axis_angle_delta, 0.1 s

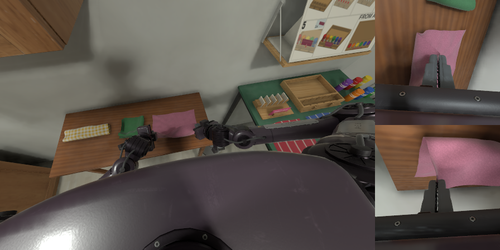R 395 -124 861, 64 24 -74, -28 96 6, 2. L 400 120 863, 59 -6 -81, 81 0 59, 2. Base. Head -12 63. Camera 116 -12 1457, 44 -9 -89, -20 -98 0

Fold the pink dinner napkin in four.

right position: 2.1 -0.2 0.3; rotation: -0.16 0.92 -0.35 5.8; gripper: 0.3
left position: 2.1 0.1 0.3; rotation: -0.20 0.97 -0.13 3.9; gripper: 0.3
base: 0.0 0.0 0.0
